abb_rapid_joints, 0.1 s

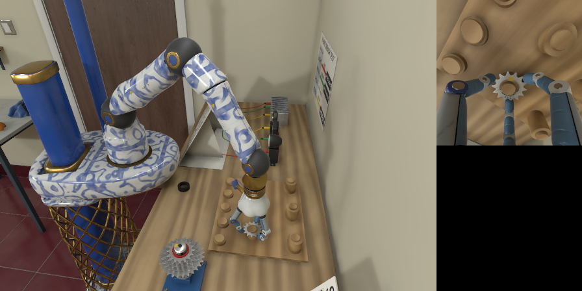R joints 23 47 -10 97 12 37 -43, 483 -248 858, 0 0 -100, 100 6 0, 55, tips 0 -35 146, 31 18 146, -31 18 146. Torso joints 585. Base. Camera 403 -838 1553, -2 84 -55, 100 0 -3
MoveAbsJ [23.4,47.1,-9.5,97.2,11.8,36.6,-43.2], vmax, fine, tool0;
g_MoveTo 55.3;
Set_thumb [0.0,-35.5,146.4];
Set_index [31.3,18.0,146.2];
Set_middle [-30.6,17.8,146.0];
Set_torso [584.6];
Set_base [0.0,0.0,0.0];

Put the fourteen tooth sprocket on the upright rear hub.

MoveAbsJ [23.4,46.6,-9.6,97.3,11.7,37.0,-43.1], vmax, fine, tool0;
g_MoveTo 40.4;
Set_thumb [0.0,-30.2,144.6];
Set_index [24.2,13.7,144.5];
Set_middle [-22.9,13.4,143.7];
Set_base [0.1,0.0,0.0];
